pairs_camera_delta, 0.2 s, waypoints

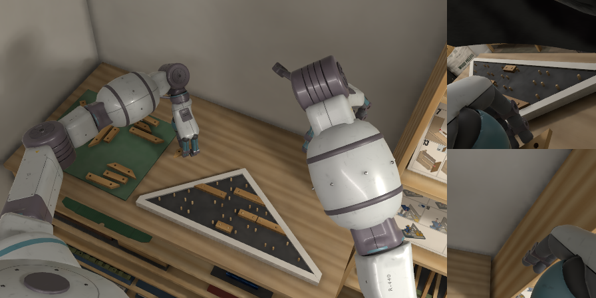R 238 -42 1104, -4 63 78, 78 -47 41, 119, tips 21 -14 152, 30 130 154, 6 130 155. L -129 -4 1679, -4 63 78, -49 -69 53, 19, tips 21 -37 153, 34 -76 155, 9 -76 155. Base. Camera 1391, 3 -63 -78

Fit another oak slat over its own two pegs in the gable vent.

R: position x=+0 y=+0 z=+0 rotation rx=+0.1 ry=+0.0 rz=+0.0 | L: position x=+39 y=+29 z=-20 rotation rx=-1.1 ry=+9.8 rz=+12.6 grip=-14 thumb thumb_x=+0 thumb_y=-4 thumb_z=-1 index index_x=+0 index_y=+2 index_z=-1 middle middle_x=+1 middle_y=+2 middle_z=+0
